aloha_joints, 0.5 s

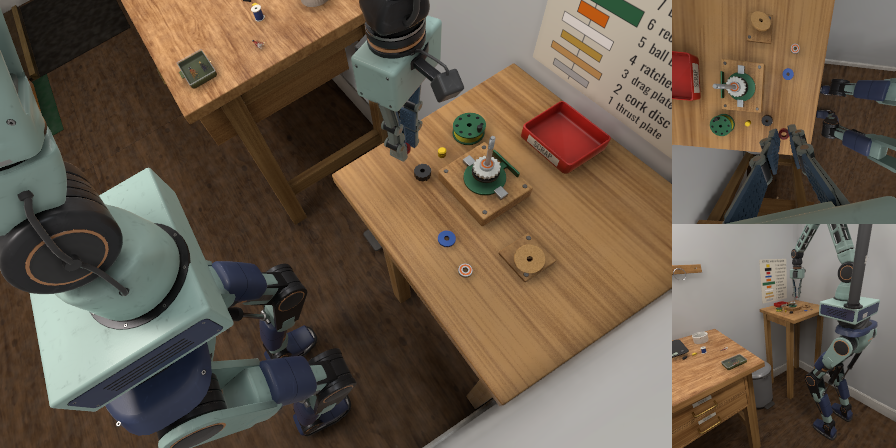R joints -11 20 -15 117 7 44 60, 444 -17 973, -1 0 -100, -93 -37 1, 17. Torso joints 380. Base. Camera 246 -355 1479, 8 48 -87, 85 -49 -19
[-0.185, 0.345, -0.261, 2.048, 0.125, 0.771, 1.043, 0.12, 0.380, 0.000, 0.000, 0.000]

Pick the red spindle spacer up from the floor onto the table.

[-0.026, 0.575, -0.211, 2.061, 0.223, 0.531, 0.850, 0.09, 0.380, 0.000, 0.000, 0.000]
